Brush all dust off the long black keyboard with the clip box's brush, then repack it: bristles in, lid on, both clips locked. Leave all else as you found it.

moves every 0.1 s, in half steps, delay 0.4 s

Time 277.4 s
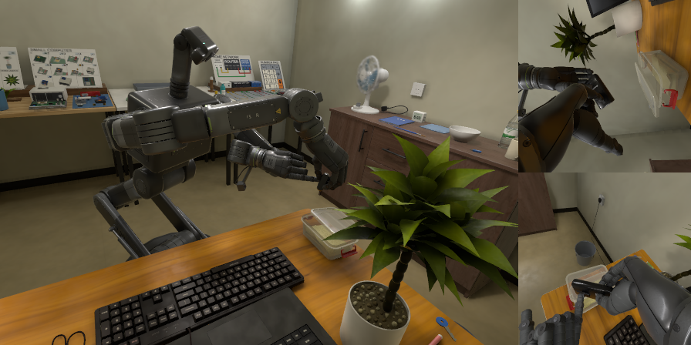C526 R549578417498595532591515462012t515533624i520560626m504560625r487560620l473556610e450543397 L542588439595527516476529593065t515508624i515399625m506457574r490460566l479461560e524611517

L492484485494530499500i500501500
L506484473494534499500i500503501e525490536
L509486467494536499500e526488539
L509484467492536499500e526488539
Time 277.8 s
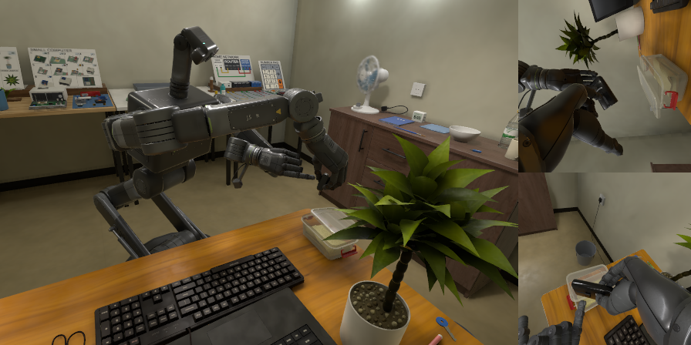C526 R549578417498595532591515462012t515533624i520560626m504560625r487560620l473556610e450543397 L538586440596527511481530593068t515508624i515395624m506457574r490460566l479461560e523612517

L507484469492538499500
L509484469492538499500
L509486471492534499500
L505490481496522499500
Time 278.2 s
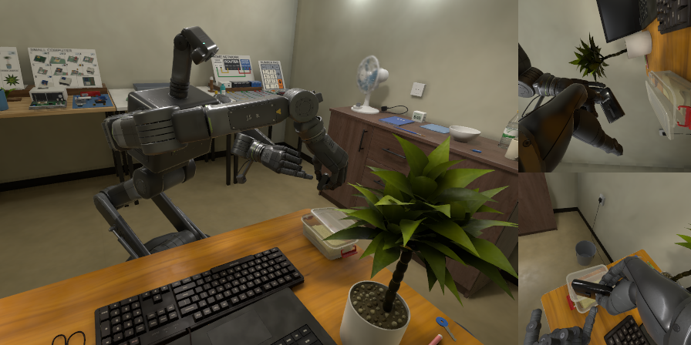C526 R549578417498595532591515462012t515533624i520560626m504560625r487560620l473556610e450543397 L539584433596526488503534594066t515508624i515399625m506457574r490460566l479461560e527610523

R498498502 L501494492498510500500
hold
hold
hold
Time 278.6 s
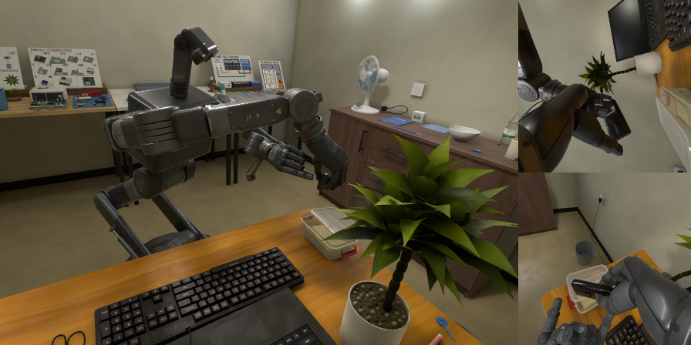C526 R549578417498595532591515462012t515533624i520560626m504560625r487560620l473556610e450543397 L541581426590524465525538589066t515508624i515399625m506457574r490460566l479461560e531608530

L513502496
L526504490
L534506487498500502500
L532504489498502502500
L521504493
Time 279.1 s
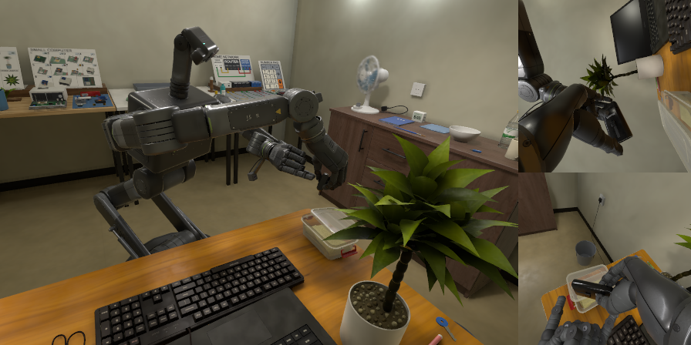C526 R549578417498595532591515462012t515533624i520560626m504560625r487560620l473556610e450543397 L541581425589524462527539588066t515508624i515399625m506457574r490460566l479461560e532607531

hold
hold
hold
Lt500494500i500504500
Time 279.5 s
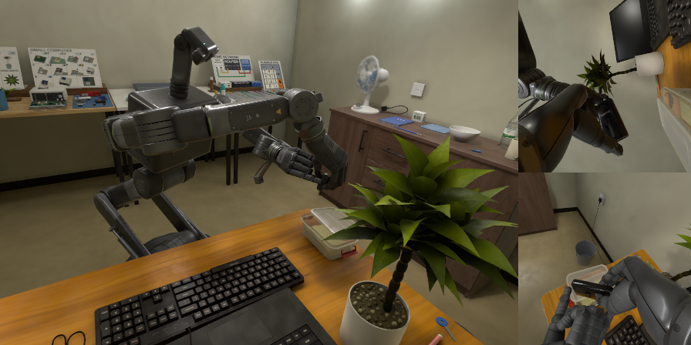C526 R549578417498595532591515462012t515533624i520560626m504560625r487560620l473556610e450543397 L547582423589525462527540588066t515508624i515399625m506457574r490460566l479461560e532607532

Lt500489500i500510500
Lt500497501i500502501
Lt500493502i500507502m500500498r500500498l500500498
Lt500484503i501515503m500500497r500500497l501500497
Lt500480502i501521503m500500497
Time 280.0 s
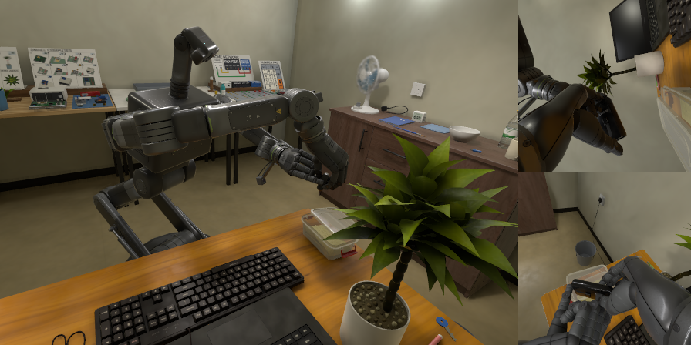C526 R549578417498595532591515462012t515533624i520560626m504560625r487560620l473556610e451543397 L547583423589524461527540588064t515507624i515400626m506457574r490460566l479461560e533607532

Lt500481502m500500497r500500497l501499497
Lm500500497r500500497
Lm500500497l500500498
Lm500500497r500500497l500500498
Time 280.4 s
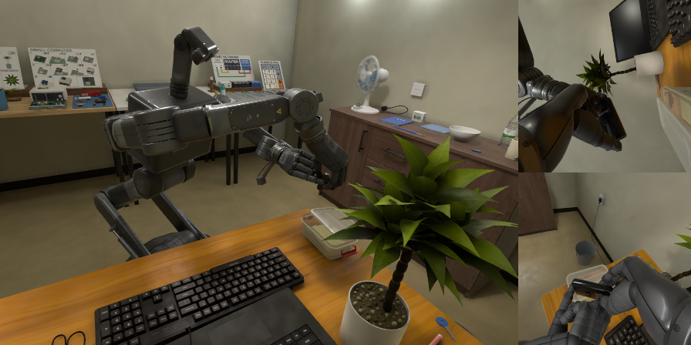C526 R549578417498595532591515462012t515533624i520560626m504560625r487560620l473556610e451543397 L547583423589524461527540588058t515502626i515403626m506457573r490460564l479461558e532607532

hold
Lm500500497r500499497l500499498
hold
Lm500500497l500499498
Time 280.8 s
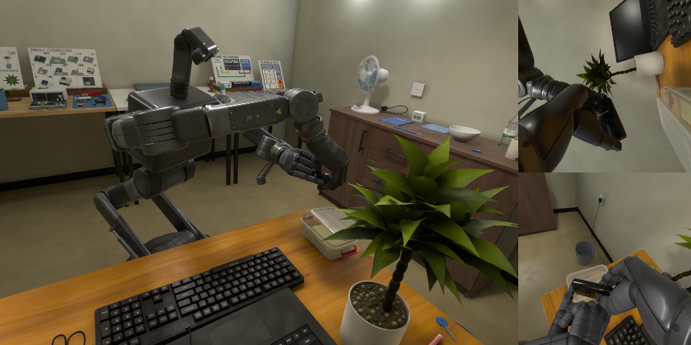C526 R549578417498595532591515462012t515533624i520560626m504560625r487560620l473556610e451543397 L547583423589525461527540588057t515502626i515404627m506457569r490460561l479460555e533607532

Lm500499498r499499499
hold
hold
Lt501474502i500525502m500499499r500499499
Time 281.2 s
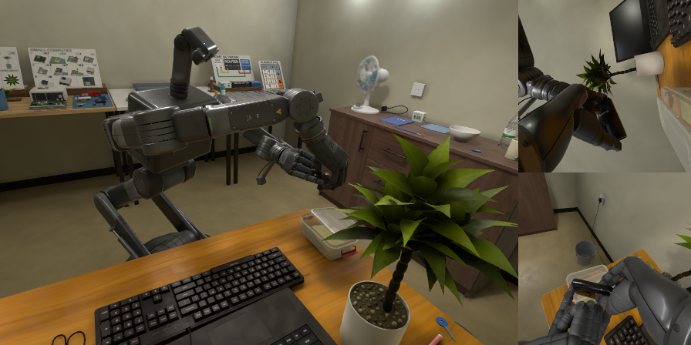C526 R549578417498595532591515462012t515533624i520560626m504560625r487560620l473556610e450543397 L547583423589525461527540588057t515502626i515404627m506456566r490459558l479459553e533607532

Lt501473501i500527501
Lt501472501r500499499
Lr500499499l500499500
hold
hold
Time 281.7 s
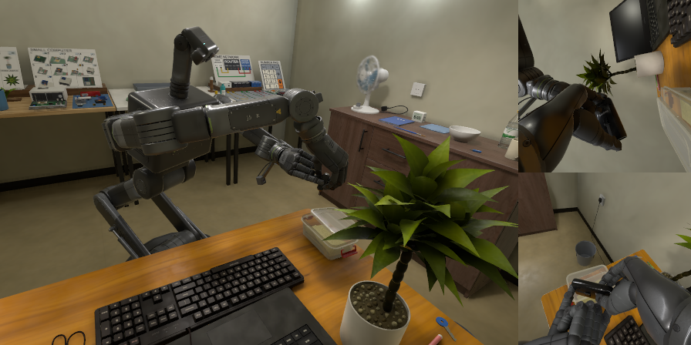C526 R549578417498595532591515462012t515533624i520560626m504560625r487560620l473556610e450543397 L547583423589525461527540588058t515502626i515404627m506455563r490458556l478459551e533607532

L498496502t501474501
L495496503t500475501i501525502
hold
hold
Lt500477501i502525502
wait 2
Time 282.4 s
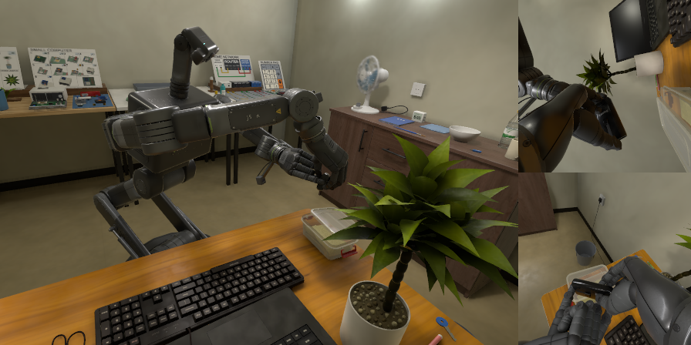C526 R549578417498595532591515462012t516533624i520560626m504560625r487560620l473556610e450543397 L547583423589525462527539588057t516501626i515404626m506455563r490457556l478458551e532607532

Rt501514496i500490497m500497499r500499500
Rt501500500i500499500m500499500r500499500
Rt500499500i500501500m500501500r500501500l500501500
Rt500499500i500502500m500502500r500502500l500502500
Rt499499500i500502500m500503500r500503500l500503500
Rt499498500i500503500m500503500r500504500l500504500
Rt499492500i500509500m500508500r500509500l501509500
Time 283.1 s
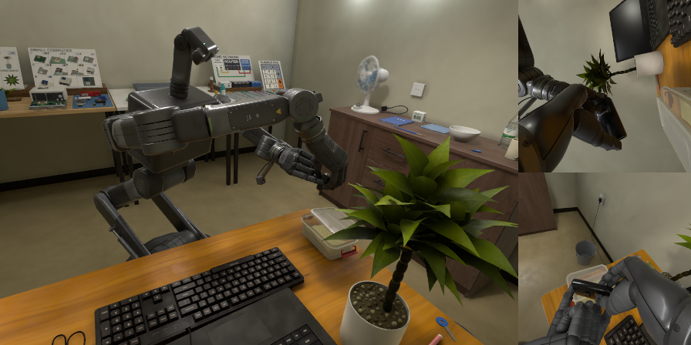C526 R549578417498595532591515462015t516531624i520561626m503561625r487560621l473556610e450543397 L547583423589525461527540588057t516501626i516404627m506455563r490457556l478458551e532607532

Rt499487500i500510499m500509500r500511501l500512500
Rt499486500r501508501
Rt499487500l499508500
Rt499487500l499505500
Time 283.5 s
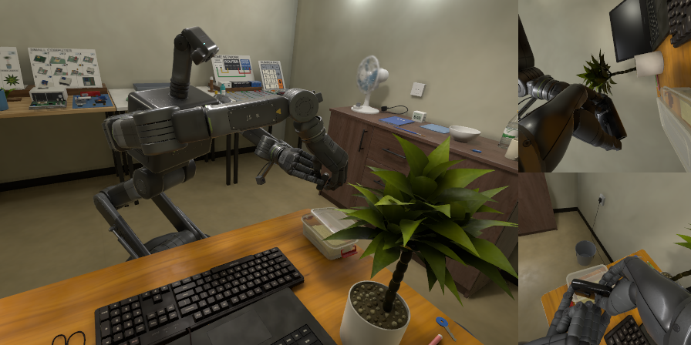C526 R549578417498595532591515462018t516530624i520563626m503563625r487563621l473559610e450543397 L547583423589525461527540588057t516501626i516404627m506455563r490457556l478458551e532607532

Ri501500500m501501500
R496482499t499487501
R496450489
R497424479t499488501
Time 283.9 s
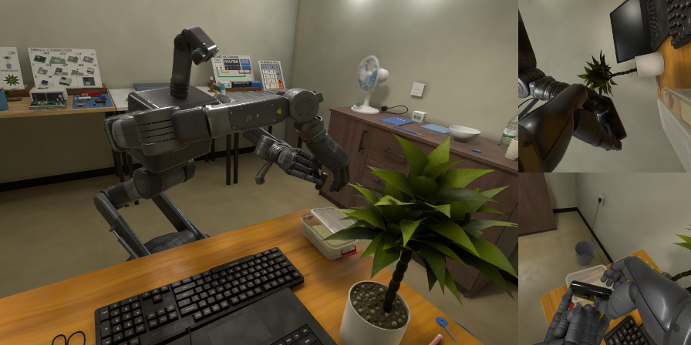C526 R549578417498595532591515462033t516525623i520573625m503572625r487573621l473571610e451543397 L546582423589524461528540587057t516502626i516404627m506455562r490457556l478458551e532607532

R498414475
R499432480t500504500
R500462490t501509500
hold
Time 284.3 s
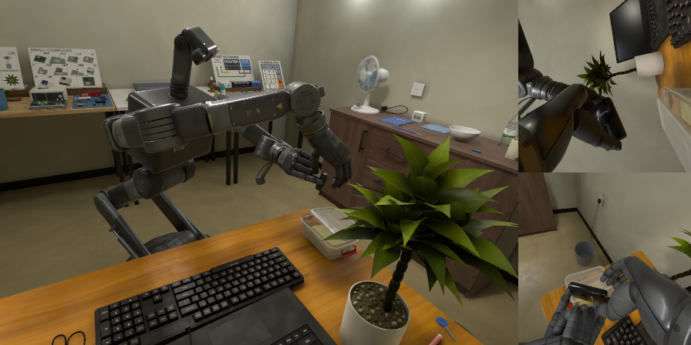C526 R549572415498595532591515462043t515515624i521573625m504573625r488573621l472575610e451542398 L547583423589524461527540588057t516502626i516405627m506455562r490457556l478458551e532607533

hold
hold
R507512509494486497500t500497500i500504500m500504500r500504500l500505500e507504505 L535500520502496510500
R516528515489472494500t500492500i500509500m500509500r500510500l501508500 L573504540505492521500
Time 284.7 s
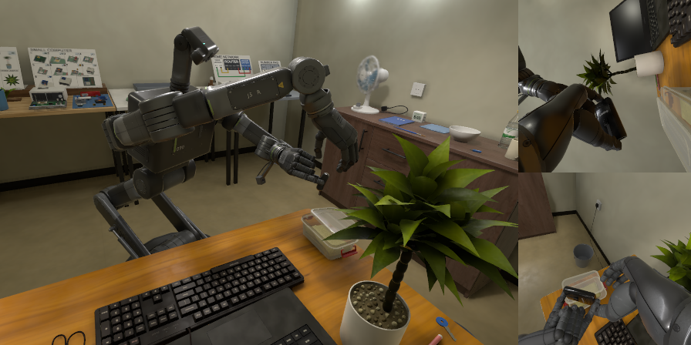C526 R549561412498595532591515462041t515517624i521573625m504573625r488573621l472575610e453538402 L547583423589525461527540588057t516502626i516405627m506455563r490457556l478458551e532607532

R523540520485464494500t500486500i500514500m500514500r500513500l500515499 L599508552506490529500e526468553
R525542522485464494500t500483500i500517500m500517500r500516500l501513498 L599510554505490531500e524466552
R523540522485464494500t500482500i500517500m500518500r500516500l500513496 L599506552505490531500e523464548
R519538519487464492500t500483500i499514500m500518500r500515500l500512495 L593508551505490531500e518464541
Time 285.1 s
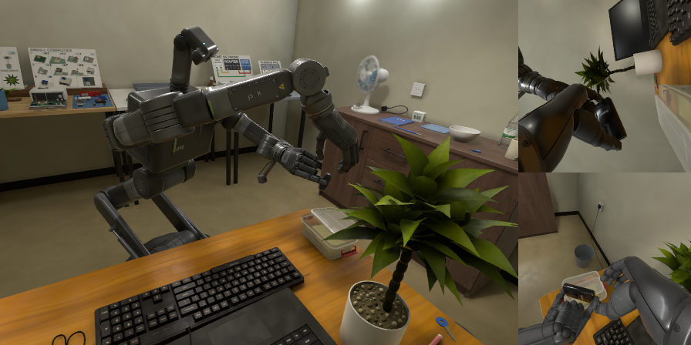C526 R550563412497595530594513468041t515519624i521575625m504575625r488575621l472577610e453538402 L551583425588529463524540589057t516502626i516405627m506455563r490457556l478458551e533607533

R520540517487464492500t500483497i500517497m500517498r500519498l499516492 L586506546505490531500
R521540520485464492500t500485495i500516494m500515495r500516496l500513493 L573506538507490533500t502477502i500524502
R521544520485464494500t500488494i500511494m500511495r500513495 L560506530507490535500
R519544519485464494500i500507496m500506497l500506496 L547506522507490535500
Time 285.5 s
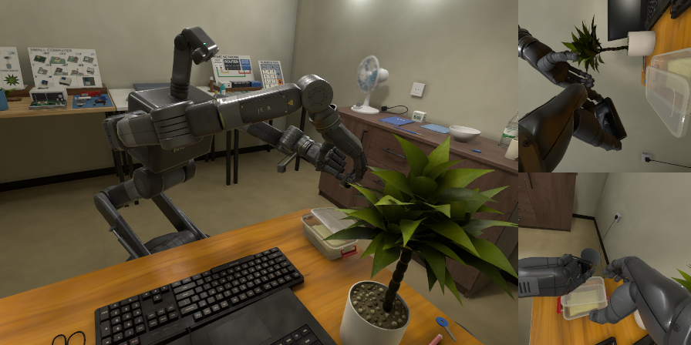C526 R555572416495598519599507491082t515499624i521595626m504596626r488594622l473594607e457542404 L571586435582548471509540591057t516502626i516405627m506455563r490457556l478458551e538600543

R520550517487464492500t501496498i500505497 L534506515507490535500
R518560517487466492500i500501499r500501500 L525504510507490535500t500475502i501523502
R512580512489474494500t501500500 L517504507507490535500
R507588509492484497500t502501500 L512504504507490535500
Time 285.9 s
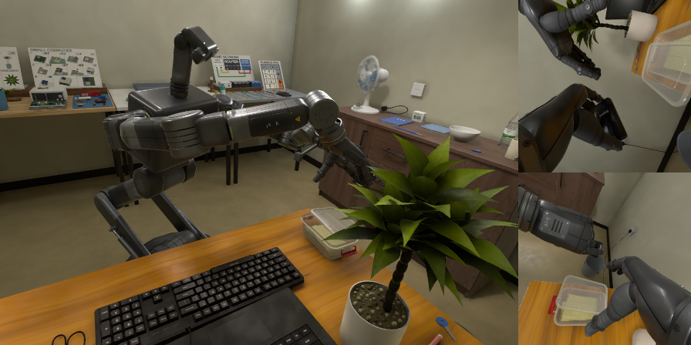C526 R560580419496600508599503516096t515481619i521612621m504613621r487613618l472609599e461548406 L585589443570568478494536593058t517503626i515405627m506455563r490457556l478458551e541593548

R501564506t499501500 L508504501507490535500
R498526502 L504504501507490535500
R496500499500498498500 L504502501507490535500
L502504500507490535500
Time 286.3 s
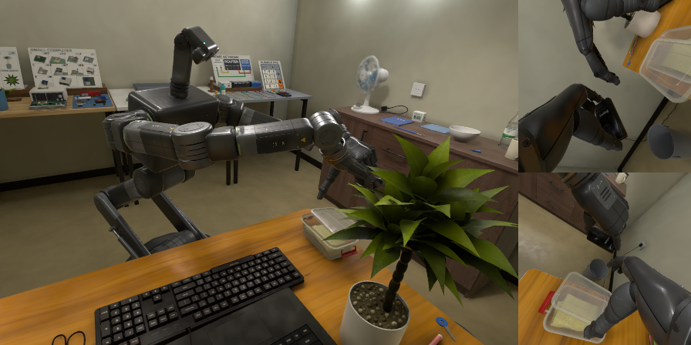C526 R564594422499600499593501536096t516479619i521614620m504614621r487615617l472612597e465556409 L590591445553584486479529594058t517503626i515405627m506455563r490457556l478458551e542588544

R496496501500500500500 L502506498507490535500t499475502
L504506499507490535500
L502506498507490535500
L502504498505490533500
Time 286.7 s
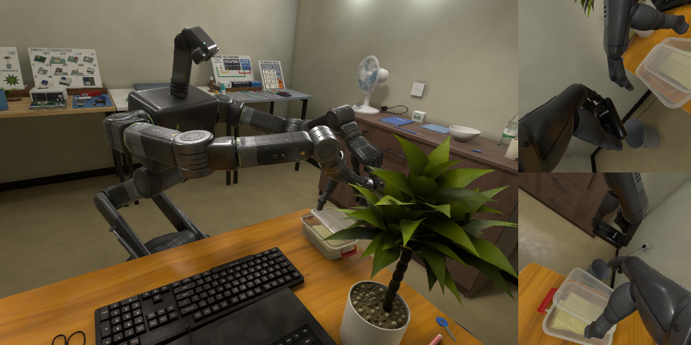C526 R564600422500600498592501538096t515480619i521614620m504614621r487615617l472612597e466561408 L591593446531595493467518593058t517503626i515405627m506455563r490457556l478458551e542584538

L500502500503494521500
L498498500501498508500
hold
hold
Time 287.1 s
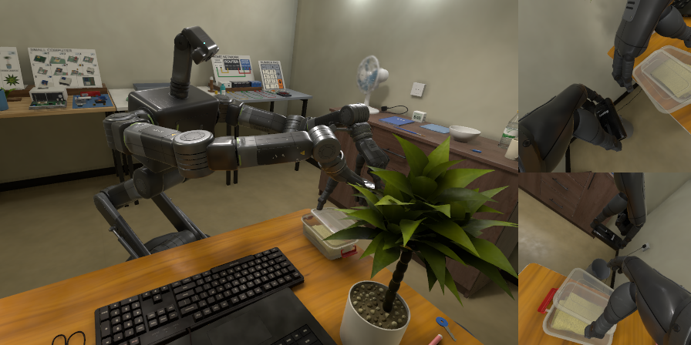C526 R564600422500600498593501538096t515480619i521614620m504614621r487615617l472612597e465560408 L591595445509600498459506591058t516503626i515405627m506455563r490457556l478458551e542579530

hold
hold
hold
hold
L496496499
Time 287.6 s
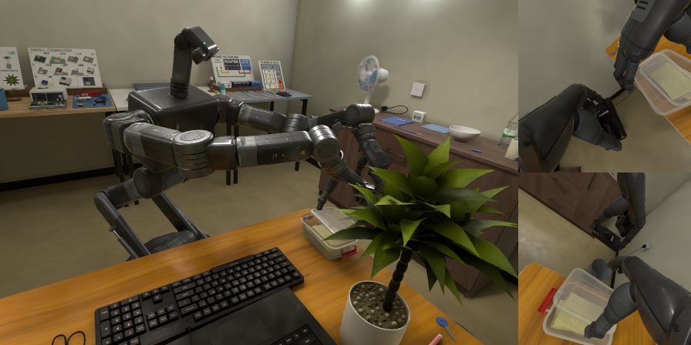C526 R564600422500600498593501538096t515480619i521614620m504614621r487615617l472612597e465560408 L591596445500600500456500590058t515503626i515405627m506455563r490457556l478458551e541577527

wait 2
R496526497500500502500e505508505
R495552495497500504500
R496558497
R496542499
R496530499500500500500
R496528499
R498522502
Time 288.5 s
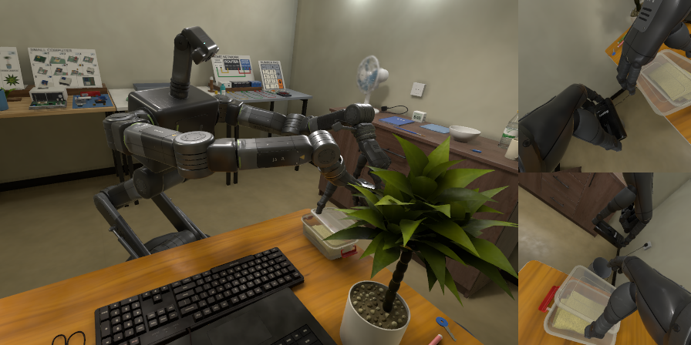C526 R564605422498600498593502538096t515480619i521614620m504614621r487615617l472612597e466562408 L591596445500600500456500590058t515503626i515405627m506455563r490457556l478458551e541577527

R498516502
hold
hold
hold
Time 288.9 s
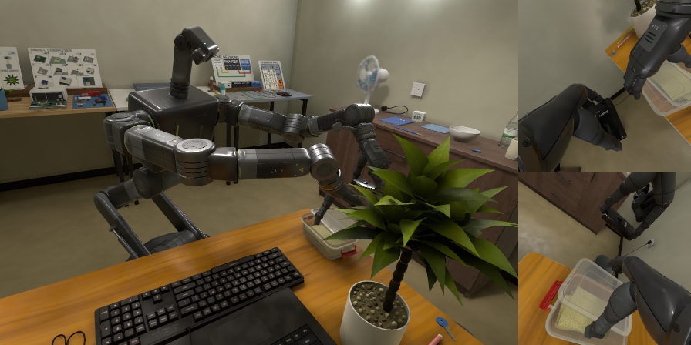C526 R564613421498600497593503538096t515480619i521614620m504614621r487615617l472612597e466566408 L591595445500600500456500590058t515503626i515405627m506455563r490457556l478458551e541577527

R496498499t500503502i500498502m500497502r500496502l500492506
Rt500506503i500495503m500495503r500494503l500490506
Ri500494503m500495503
Rt500505503i500492504m500494503r500495503l500496502
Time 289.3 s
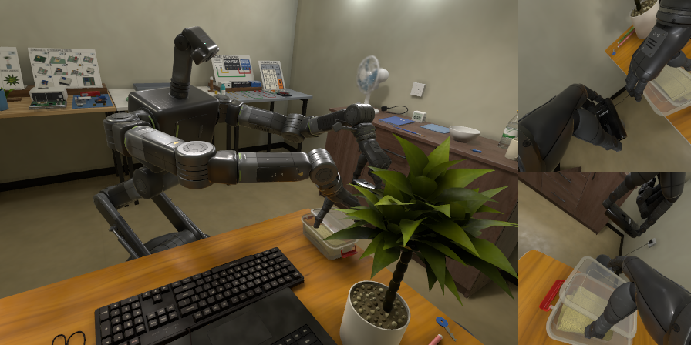C526 R564616421498600497592503538096t515480619i521614620m504614621r487615617l472612597e466567408 L591596445500600500456500590058t515503626i515405627m506455563r490457556l478458551e541577527

Rt500503502m500494502r500496502l500496502
Rm500494501r500496501l500494503
Rt500500499i500500499m500495500r500495500l499495502
Rm500495500r500495500l500495502 L498498500
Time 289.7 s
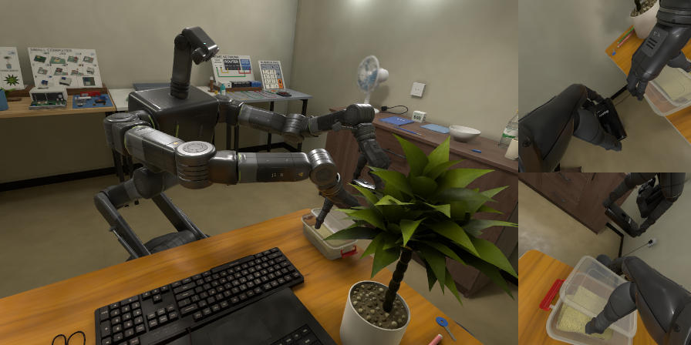C526 R564616421498600497593503538096t515485621i521609623m504610624r488610620l473599605e466567408 L591596445500600500456500590058t515503626i515405627m506455563r490457556l478458551e541577527

Rm500495500r500494500
Ri500503499m500495500r500494500l500494502
Rt500501500m499500500r500499500l500504498
Rt500506502i500499500r500501500l499509496
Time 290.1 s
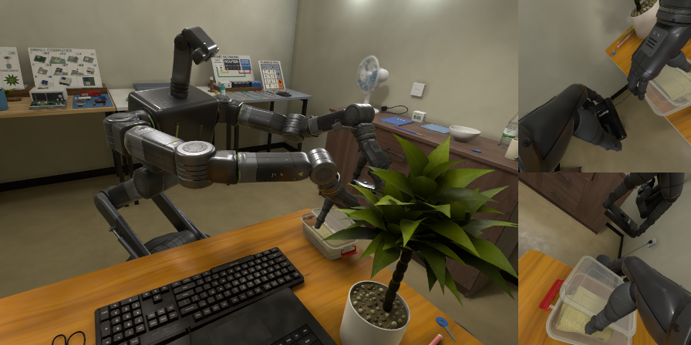C526 R564616421498600497592503538096t515484621i521607623m504603625r488604621l472594608e466567408 L591596445500600500456500590058t515503626i515405627m506455563r490457556l478458551e541577527

Rt500512503i500496501m500500501r500503500
Rt500509503m500497500r500499500
Rr500496501
Rt499503501m500494500
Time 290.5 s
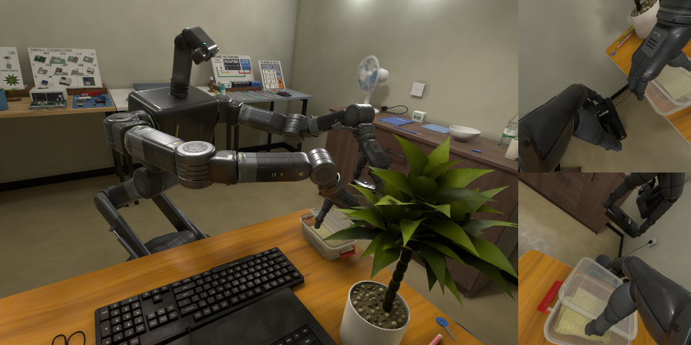C526 R564616421498600497592503538096t515483620i521610622m504600625r488600621l473593608e466567408 L591596445500600500456500590058t515503626i515405627m506455563r490457556l478458551e541577527

Ri500498501
Rt498505501l500499500
hold
hold
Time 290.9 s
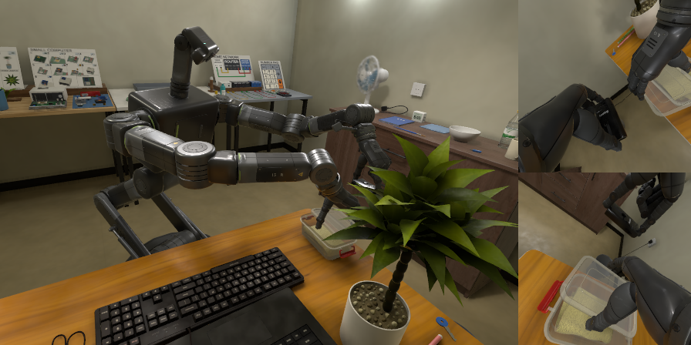C526 R564616421498600497593503538096t516488622i521606623m503601625r487602621l472600605e466567408 L591596445500600500456500590058t515503626i515405627m506455563r490457556l478458551e541577527

R498494502
R498490502
R496484501
R496482499
R496480499
R498478502
R496474501t497504501m501494501r501496501
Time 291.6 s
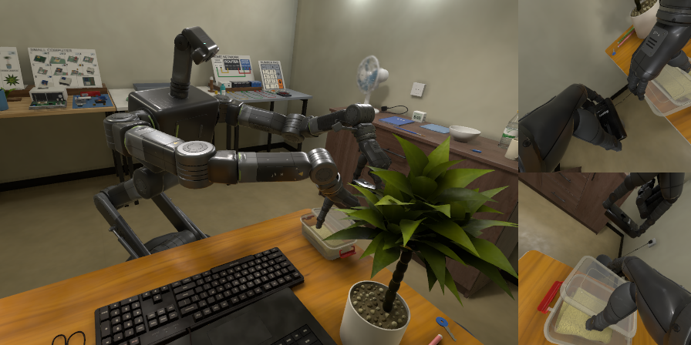C526 R564615421498600497592503538096t516489623i521606623m503601625r487602621l472599605e466567408 L591596445500600500456500590058t515503626i515405627m506455563r490457556l478458551e541577527

R496474501
R496482499
hold
hold
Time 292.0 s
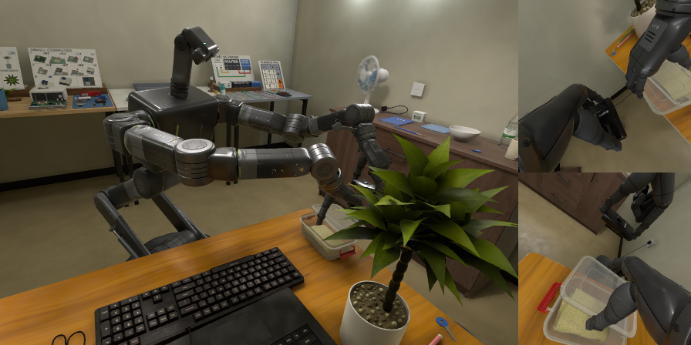C526 R564612421498600497593503538096t516489623i521606623m503601625r487602621l472599605e466566408 L591596445500600500456500590058t515503626i515405627m506455563r490457556l478458551e541577527

R477484490 L464506470502498500500
R455474477502498498500e462488456 L432514441
R429474461505496495500e434490429 L409518421504500501500
R412486452507496495500 L411518423
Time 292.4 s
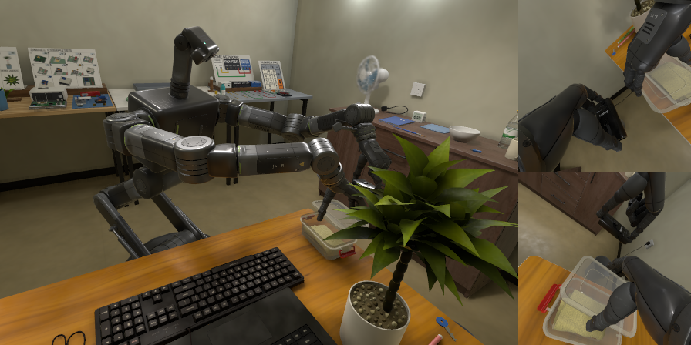C526 R564609421498600497593503538096t515487622i521606623m504601626r488602621l472599605e466564408 L591596445500600500456500590058t515503626i515405627m506455563r490457556l478458551e541577527

R405490449505494495500 L411518423502500498500e477506450
R406492451505494497500 L412518426502500498500e476502448
R404492451507494497500t499504501m500494500 L413518424502498500500
R406494451507494497500 L420518431502498500500
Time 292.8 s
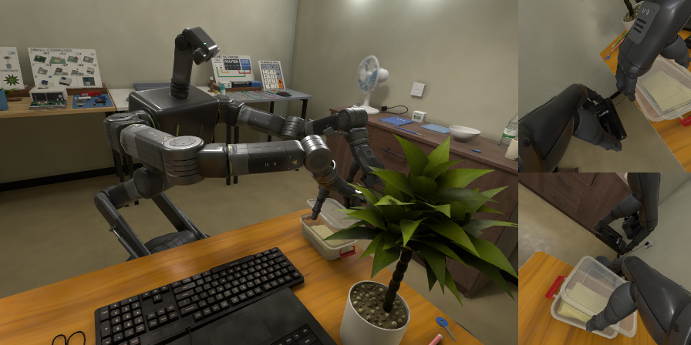C526 R557605418499600499592501539096t515488622i521606623m504601626r488602621l472599605e458562400 L581598436499600501456499590058t515503626i515405627m506455563r490457556l478458551e539579522

R407494449507494497500 L448510455
R412492454505494497500 L478502484t501476502
R442494471 L498498502
hold
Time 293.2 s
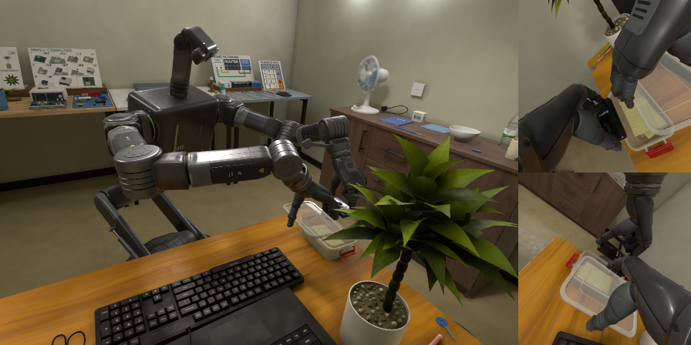C526 R539604408503600502590497542096t515487622i521606623m504601626r488602621l472599605e439564386 L563602421500600503455497589058t515503626i515405627m506455563r490457556l478458551e535580512

hold
hold
hold
R498496502
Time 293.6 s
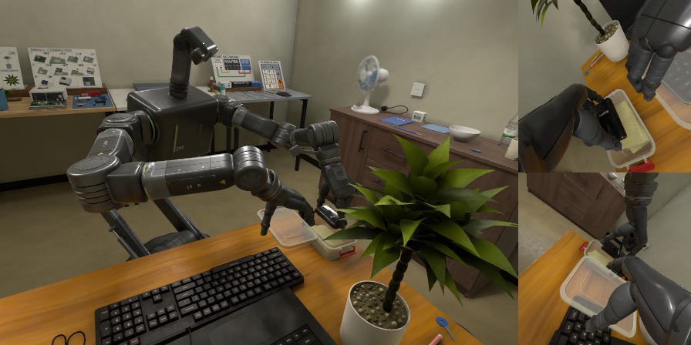C526 R522603398506600505589493545096t515487622i521606623m504601625r488602622l472599605e423567379 L556604414500600504455497589058t515503626i515405627m506455563r490457556l478458551e532581508

hold
L499496504
hold
hold
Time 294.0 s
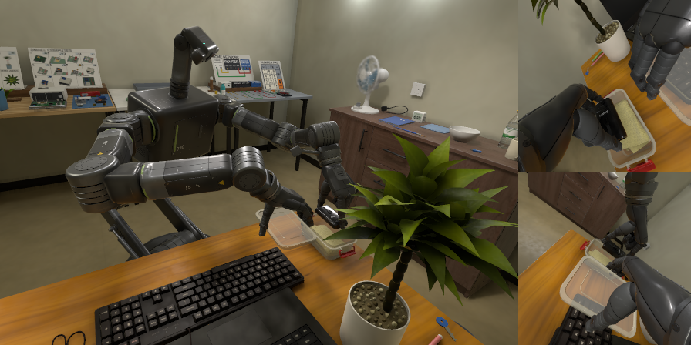C526 R522603398505600505589493545096t515487622i521606623m504601625r488602622l472599605e423567379 L557604415500600504455497589058t515503626i515405627m506455563r490457556l478458551e532581508

L495524505502500502500
L491552507504500503500
L491566505
L495554503
L498538502
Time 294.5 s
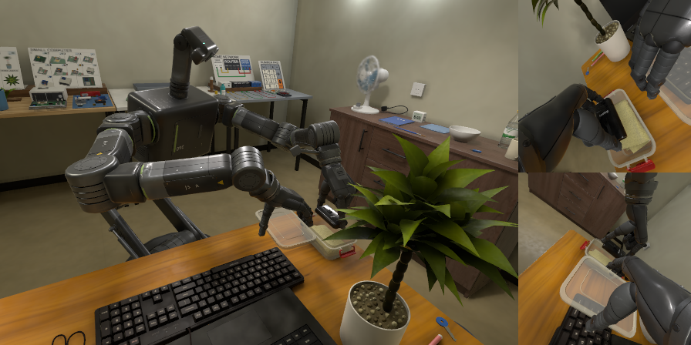C526 R522603398505600505589493545096t515487622i521606623m504601625r488602622l472599605e423567379 L557604415500600504455497589058t515503626i515405627m506455563r490457556l478458551e532581508

L499524504
L500510502
Rt500505501
hold
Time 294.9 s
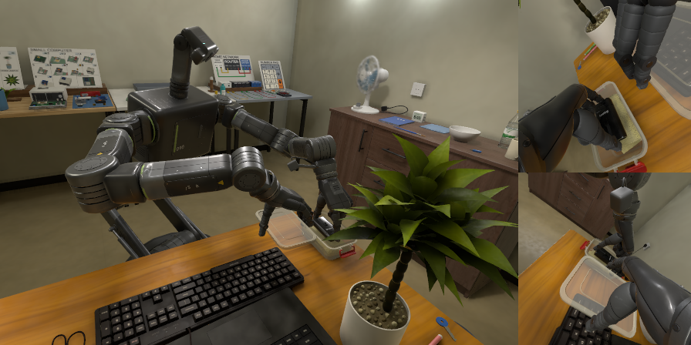C526 R522603398505600505589493545096t515487622i521606623m504601625r488602622l472599605e423567379 L556616415499600505455495589058t515503626i515405627m506455563r490457556l478458551e531587509

hold
Lt500488502i500512502
Lt501500500i500501500
Lt500501500i500499500
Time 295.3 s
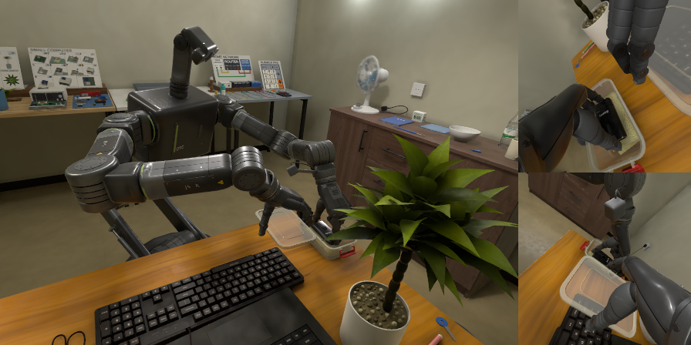C526 R522603398505600505589493545096t516488622i521606623m504601625r488602622l472599605e423567379 L556619415499600505455495589058t515503626i515405627m506455563r490457556l478458551e531589509

Rt497504501i500498501 Lt500501500i500498500
Li500497499
hold
hold
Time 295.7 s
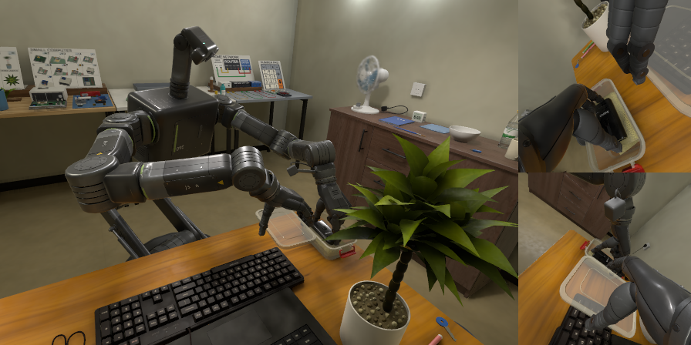C526 R522603398505600505589493545096t517488623i521606623m504601625r488602622l472599605e423567379 L556619415499600505455495589061t516506625i515404627m506455563r490457556l478458551e531589509

Lt500501500
hold
hold
Li500499500m500500501r500500501l500500501
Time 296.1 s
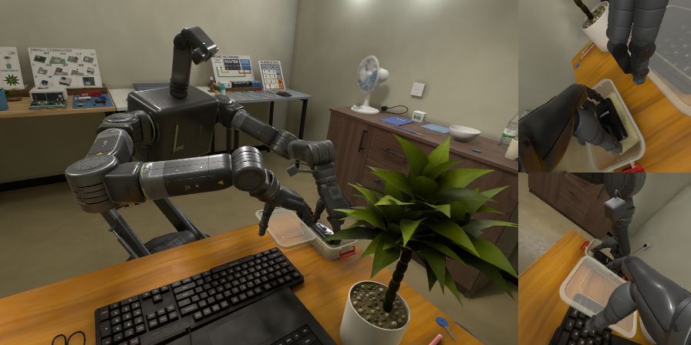C526 R522603398505600505589493545096t516487622i521606624m504601625r488602622l472599605e423567379 L556619415499600505455495589063t516506625i515402626m506455563r490457556l478458551e531589509

Lt500501500m500501502r500501501l500501501
Lt500503499i500497499m500501505r500501502l500500503
Lt499504499i500496499m500500506r500502506l500501503
Li500495499m500500506r500500505l501503504
Lt500503499m500500506r500501503l501503504
Lm500501505r500500502
Lr500500502l501500503
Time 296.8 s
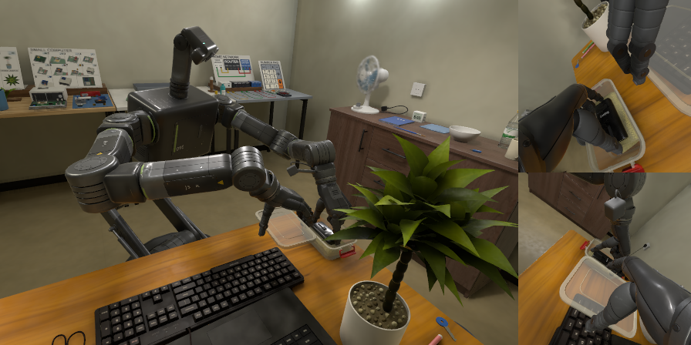C526 R522603398505600505589493545096t516487622i521606624m504601625r488602622l472599605e423567379 L556619415499600505455495589065t516507624i515400626m506456565r490458557l478458552e531589509

Li500498499r500500502
Lr500500502
Ll500500501
Lr500500502
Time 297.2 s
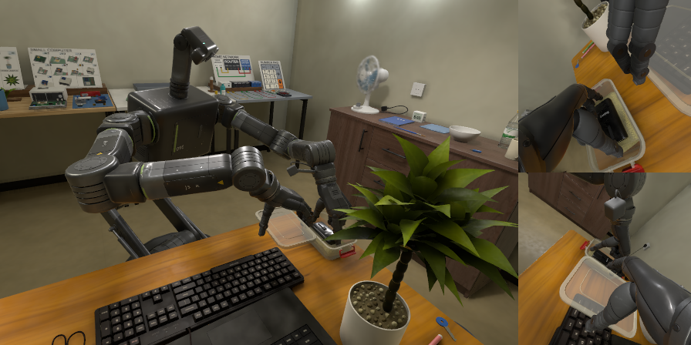C526 R522603398505600505589493545096t516487622i521606624m504601625r488602622l472599605e423567379 L556619415499600505455495589070t515511623i515397625m506456573r490459562l478461557e531589509

Lr500501501
Lr500501501
hold
hold
hold
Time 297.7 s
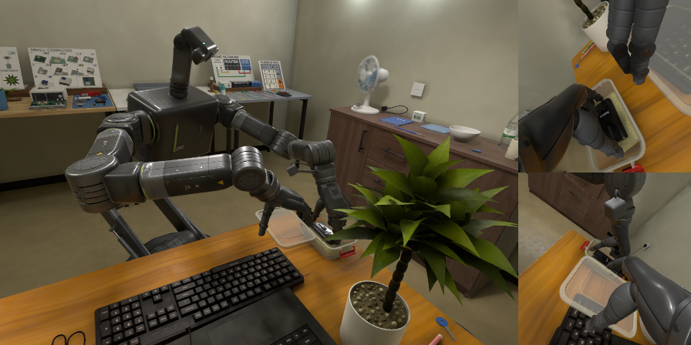C526 R522603398505600505589493545096t516487622i521606624m504601625r488602622l472599605e423567379 L556619415499600505455495589069t515512623i515399625m506456574r490459565l479461559e531589509

hold
L499494504
L499486504
L500474502
L498460502
L498446502
L499436504
L499446504
L499470504
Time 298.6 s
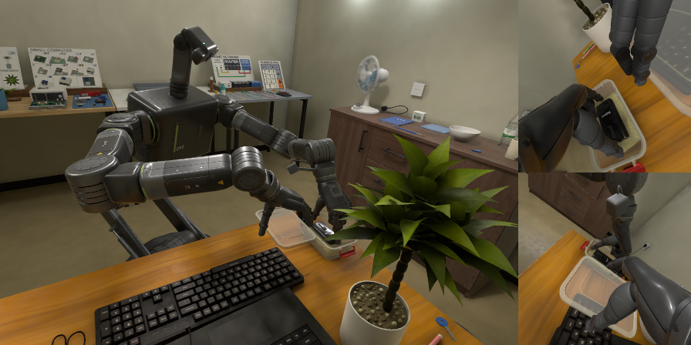C526 R522603398505600505589493545096t516487622i521606624m504601625r488602622l472599605e423567379 L556617415499600505455495589069t515512623i515399625m506456574r490460566l479461560e531588509

L500490502
hold
hold
hold
